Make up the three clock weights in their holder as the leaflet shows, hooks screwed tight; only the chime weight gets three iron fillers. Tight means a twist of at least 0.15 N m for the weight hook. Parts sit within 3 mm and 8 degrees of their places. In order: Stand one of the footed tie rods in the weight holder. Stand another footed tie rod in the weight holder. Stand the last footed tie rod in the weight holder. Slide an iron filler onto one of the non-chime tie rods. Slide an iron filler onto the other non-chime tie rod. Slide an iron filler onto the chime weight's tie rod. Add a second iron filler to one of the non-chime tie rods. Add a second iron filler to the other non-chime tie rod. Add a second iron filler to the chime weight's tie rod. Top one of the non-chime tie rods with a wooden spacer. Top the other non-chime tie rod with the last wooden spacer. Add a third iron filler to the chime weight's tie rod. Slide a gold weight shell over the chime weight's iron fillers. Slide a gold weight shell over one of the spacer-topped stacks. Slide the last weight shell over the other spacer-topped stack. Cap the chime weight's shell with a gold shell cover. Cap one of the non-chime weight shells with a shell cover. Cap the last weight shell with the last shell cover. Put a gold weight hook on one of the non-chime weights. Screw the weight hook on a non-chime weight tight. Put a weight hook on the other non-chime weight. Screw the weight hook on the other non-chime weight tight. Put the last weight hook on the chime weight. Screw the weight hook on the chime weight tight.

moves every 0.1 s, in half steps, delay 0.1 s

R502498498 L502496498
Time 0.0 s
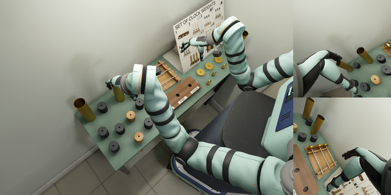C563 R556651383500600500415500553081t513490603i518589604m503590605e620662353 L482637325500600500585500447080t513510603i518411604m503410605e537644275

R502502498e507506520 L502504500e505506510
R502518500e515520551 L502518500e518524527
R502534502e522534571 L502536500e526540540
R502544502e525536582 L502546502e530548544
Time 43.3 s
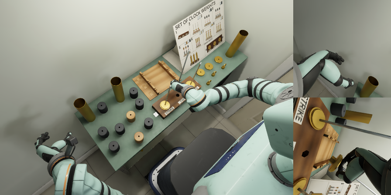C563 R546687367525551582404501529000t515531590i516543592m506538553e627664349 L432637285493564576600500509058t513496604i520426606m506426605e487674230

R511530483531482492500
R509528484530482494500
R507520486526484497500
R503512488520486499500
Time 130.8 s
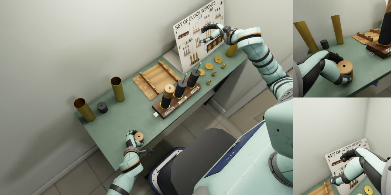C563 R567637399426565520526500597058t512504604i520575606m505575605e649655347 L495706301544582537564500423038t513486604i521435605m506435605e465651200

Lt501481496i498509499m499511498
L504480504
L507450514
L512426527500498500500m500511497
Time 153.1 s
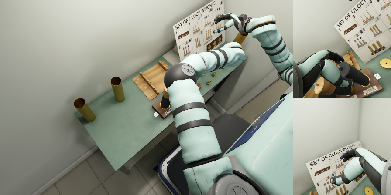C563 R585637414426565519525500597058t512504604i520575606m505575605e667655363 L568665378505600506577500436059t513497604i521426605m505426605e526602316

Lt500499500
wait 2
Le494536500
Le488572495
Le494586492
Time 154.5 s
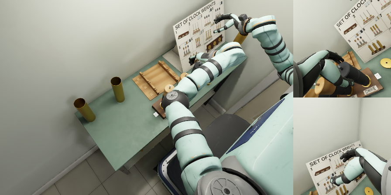C563 R585637414426565519525500597058t512504604i520575606m505575605e667655363 L568665378504600505577500436058t513496604i520425605m505425605e528631311

R530512502500502500500 L487470489504498496500e478480505
R564528508502504502500t500497500i500503500m500503500 L471444480506494492500t500502500i500498500m500498500e448454505
R584536509502506504500t500496500i500504500m500504500 L448438467509490490500t500504500i500496500m500496500e418440495
R592538509502510504500 L425444454509488486500e403466476
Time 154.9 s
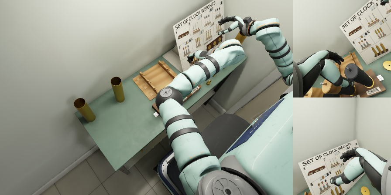C563 R594642416426564521527500596061t512503604i520576606m505576605e672657357 L563658375508599509579499439060t513497604i520424605m505424605e522627311

R594540509504514506500 L413456447507488484500e404496458
R596540507504518506500 L407466447507488486500e407504449
R598540504504522508500 L405472446509488486500e411504441
R598540504506524508500 L407476445509488488500e416506433
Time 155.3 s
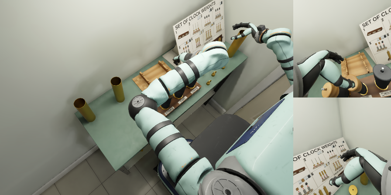C563 R616651419425559530538500593066t512500604i520578606m505578605e682661337 L544649365518597518584495445066t513500604i520421605m505421605e500623303

R596540507506524508500 L409476445509486490500e426508428
R594544511504522506500 L407478445509486490500
R591546517502520504500 L407480443511486491500
R589550523502516504500 L407482443511484491500e445514409
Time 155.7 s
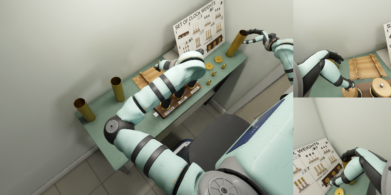C563 R638661422429554544553500585066t512500604i520578606m505579605e684664320 L524645353524593527588492453066t513500604i520421605m505421605e483625286

R580554531504514504500 L407482443510484493500e455516407
R568554536504514504500 L409484441512482495500e462516402
R538548536502514504500 L409484439512482497500e470514400
R506536532502510502500 L411486437514482497500
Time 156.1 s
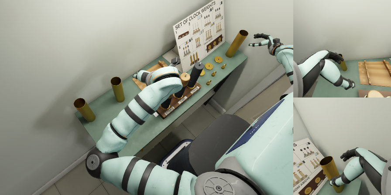C563 R655673429432551553561500579066t512500604i520578606m505579605e685664316 L504641341525589539593490464066t513500604i520421605m505421605e472629265

R495518518 L411488437516480499500
R496502504 L414488435516478501500
R498496498500502500500 L418490431516478501500e504512394
L420492429518478501500e516514395
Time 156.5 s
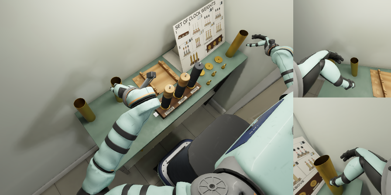C563 R654677433433550555564500577066t512500604i520578606m505579605e681668318 L482638326518582555598493479066t513500604i520421605m505421605e469632235

L420492431520476503500e522510395
L420494431520476505500e528508399
L422496429520476505500e535512406
L424498430520474505500e541518416
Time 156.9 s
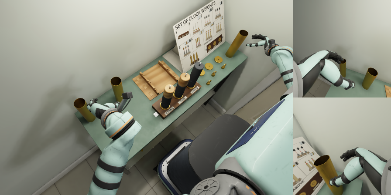C563 R654677433433550555564500577066t512500604i520578606m505579605e680668318 L464637311505573569600497496066t513500604i520421605m505421605e475634211

L433498438518476505500
L447498451516482505500
R500498500 L472498472510488503500
L492500492
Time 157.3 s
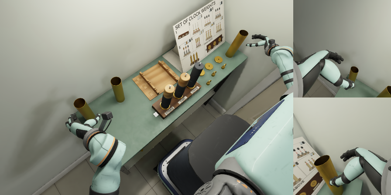C563 R654677433433550556564500577066t512500604i520578606m505579605e680668319 L452637300494564576600500509066t513500604i520421605m505421605e482638201

hold
hold
hold
L500496498
R502496498
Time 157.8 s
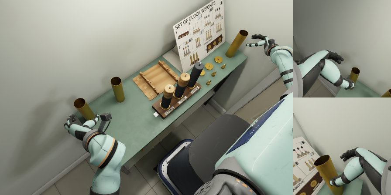C563 R654677433433550556564500577066t512500604i520578606m505579605e680668319 L451637300493564576600500510066t513500604i520421605m505421605e483638201

hold
R502496500
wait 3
R485510511
R469522524
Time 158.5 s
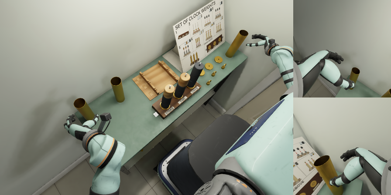C563 R654677433433550556564500577066t512500604i520578606m505579605e680668319 L451637301493564576600500510066t513500604i520421605m505421605e482638201

R460526530
R462526530t500504500i500499500m500497500
R471518524t500509500i500493500m500492500
R481512515t500513500i500490500m500488500
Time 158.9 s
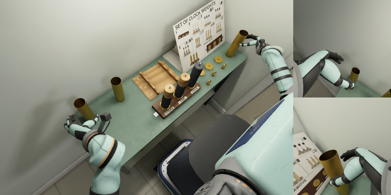C563 R646684440433550555564500577063t512502604i520578606m505577605e671673326 L451637301493564576600500510066t513500604i520421605m505421605e482638201

R492504506t500512500i500490500m500488500
R498498500t500499500i500491500m500495500
Rt500505500i500500499m500498500
Rt501517498i499497499m500494498
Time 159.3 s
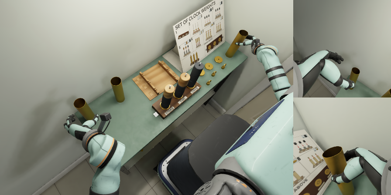C563 R644685442433550556564500577048t512507604i520568606m505568606e670674327 L451637300493564576600500510066t513500604i520421605m505421605e482638201

Rt502529495i499493499m500490497
Rt502528494i499489499m500487497
Rt502528493i499486498m500484496
Ri499485498
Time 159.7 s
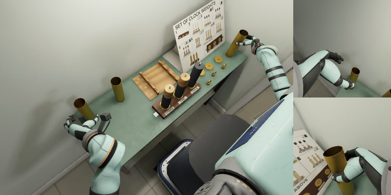C563 R644685442433550555564500577046t513512604i520570605m505569605e670674327 L451637301493564576600500510066t513500604i520421605m505421605e482638201

hold
hold
R492466494500488500500
R477434489498476498500
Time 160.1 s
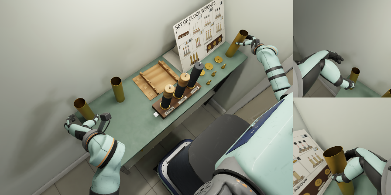C563 R643684442433550554563500578045t512511604i520569605m506569605e670674327 L451637301493564576600500510066t513500604i520421605m505421605e482638201

R461422480498468498500
R446418471496466498500
R436418466496466496500
R432422464496464496500
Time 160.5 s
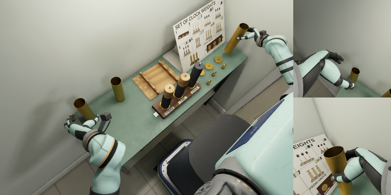C563 R631666435423553534541501591045t512511604i520569605m506569605e684662333 L451637301493564576600500510066t513500604i520421605m505421605e482638201

R430426460496464498500
R430428456494464498500
R433430452494464498500
R435432448496464500500
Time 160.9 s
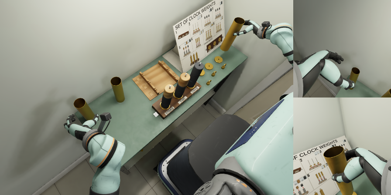C563 R617653427418556513519504598045t512511604i520569605m506569605e690653340 L451637301493564576600500510066t513500604i520421605m505421605e482638201

R435434444498464500500
R437436438498462502500
R440438434498462504500
R442442433498462504500t504528493i499487498m499484496
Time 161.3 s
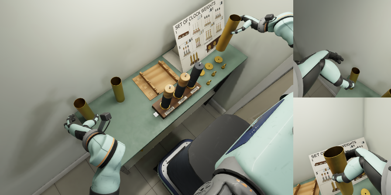C563 R601638412418556487488506599045t512511604i520569605m506569605e693639350 L451637301493564576600500510066t513500604i520421605m505421605e482638201

R442444429500462506500e492474532
R440448426500462506500e484484533
R438452426502462506500
R436454426502464508500
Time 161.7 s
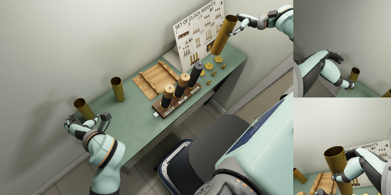C563 R588628396423553464461505592045t513511604i520569605m505569605e691633357 L451637301493564576600500510066t513500604i520421605m505421605e483638201

R434460426504464508500
R432468430504464508500
R435480442502468506500e453498549
R446492455502472504500
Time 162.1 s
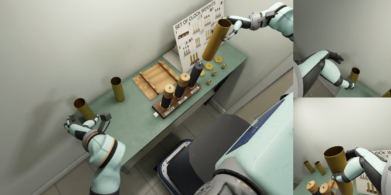C563 R573622381432550446438501579045t513511604i520569605m505569605e682631368 L451637301493564576600500510066t513500604i520421605m505421605e483638201

R469496474502484502500
hold
R502494496
hold
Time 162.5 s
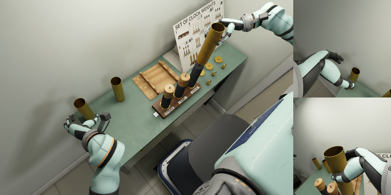C563 R569622378436550442433499574045t513511604i520569605m505569605e679631371 L451637301493564576600500510066t513500604i520421605m505421605e483638201

R502500498
R500522500
R500542502
R502542502
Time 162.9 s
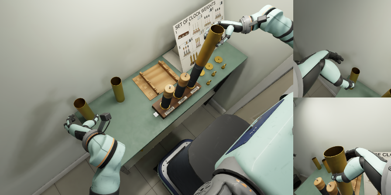C563 R569627378436550442433499574045t513511604i520569605m505569605e679634369 L451637301493564576600500510066t513500604i520421605m505421605e483638201

R502538498
R502540496500500500500
R500546496e495540478
R500560496
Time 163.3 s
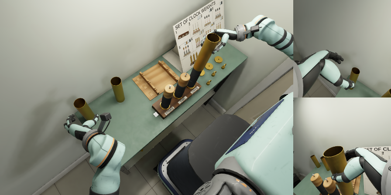C563 R569637378436550442433499574045t513511604i520569605m505569605e679642365 L451637301493564576600500510066t513500604i520421605m505421605e483638201

R500570496t501528493
R500574496
R502576498
R502574498e492544463
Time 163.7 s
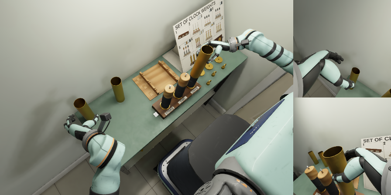C563 R569652378436550442433499574045t512511604i520569605m505569605e678650359 L451637301493564576600500510066t513500604i520421605m505421605e483638201

R500574498e488544463
R500576498e488538465
R502570498e488532469
R502550498
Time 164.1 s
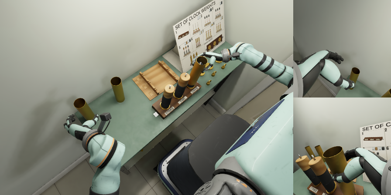C563 R568672378436550442433499574045t512511604i520569605m505569605e675661349 L451637301493564576600500510066t513500604i520421605m505421605e483638201

R502524498500500500500
R502508496
hold
hold
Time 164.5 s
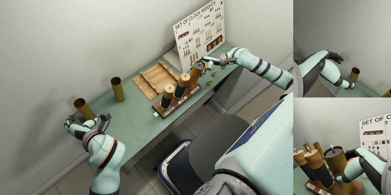C563 R569676377436550442433500574045t512511604i520569605m505569605e675662347 L451637301493564576600500510066t513500604i520421605m505421605e483638201

R500496498t503522496i499490500m500488498 L503518524502508500500
Rt501507499i500497500m500496499 L503538552502518498500
Rt500499500i500501500m500501500 L504550568502526494500
Rt500499500m500501500 L508556577505530490500
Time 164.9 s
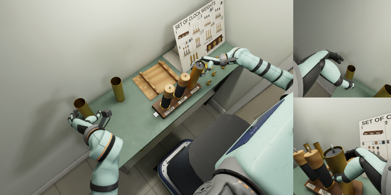C563 R569676378436550442433500574047t512510604i520570605m505570605e675662348 L452643309501564577600498500066t513500604i520421605m505421605e482641204

Rt500499500i500502500m500501500 L512560577507532490500
Rt500498500i500502500m500502500 L514562575506534492500
Rt500494500i500505500m500505500 L516564573510532495500
R506496502500502500500t501490500i500509500m500511500 L516566573514530499500
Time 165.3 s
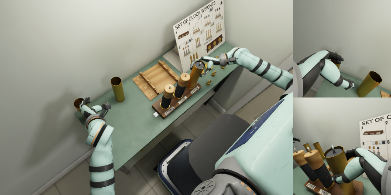C563 R568675377436550442433500574052t512508604i520572605m505572605e675662348 L455657326524560576597492476066t513500604i520421605m505421605e482648215

R523486519500510498500t501492500i500506500m500508500 L514570571516528503500
R540474534502518498500t501496500m500503500 L514570567518526505500
R542466540502526496500m500499500 L519558559514522505500
R536462538502532496500e525484489 L519542549510516505500
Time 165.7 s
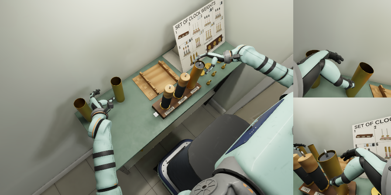C563 R575671384430552451443500582067t513500604i520579605m505580605e681658347 L459674343541552575588498453066t513500604i520421605m505421605e483655228

R526464534502534496500e515496485 L512522529506508502500
R518464531502536496500e505504488
R514460531502536494500e494508494
R514456531500534494500e486512499
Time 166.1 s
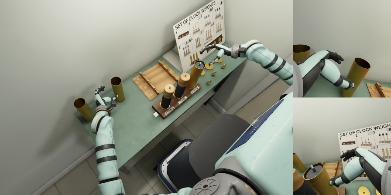C563 R579663393421555472467501594067t513500604i520579605m505579605e682658344 L461677347543550575587500450066t513500604i520421605m505421605e483656231

R514452537500536494500e481510511
R514448541502536494500e479506523
R514444543502534494500
R512440541500534492500
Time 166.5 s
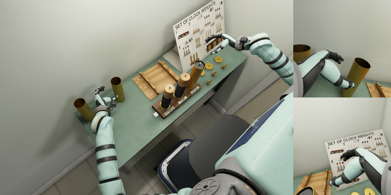C563 R582654402419558491490501600067t513500604i520579605m505579605e679659347 L461677347543550575587500450066t513500604i520421605m505421605e483656232

R510440539500536492500
R508440537502536492500
R508444531500530494500
R509452525500524494500
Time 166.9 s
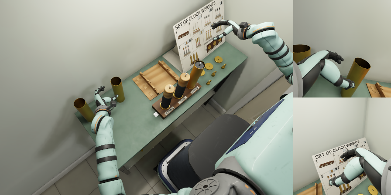C563 R585641411423563513517501599067t513500604i520579605m505579605e674655358 L461677347543550575587500450066t513500604i520421605m505421605e483656232

R505472512500514496500
hold
hold
hold
hold
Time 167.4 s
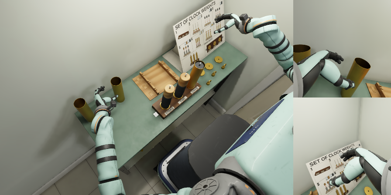C563 R586637414426564519525500597067t513500604i520579605m505579605e671651364 L461677347543550575587500450066t513500604i520421605m505421605e483656231

hold
L502498500
hold
L502496498
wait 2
L511508515
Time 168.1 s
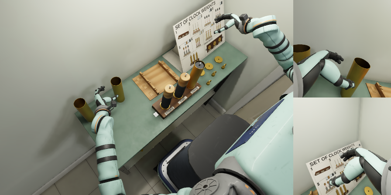C563 R585637414426564519525501597067t513500604i520579605m505579605e671651364 L461677347543550575587500450066t513500604i520421605m505421605e483656232

L522520531
L526524538
L524524535t500496500i500503500m500503500
L518518529t500490500i500508500m500509500
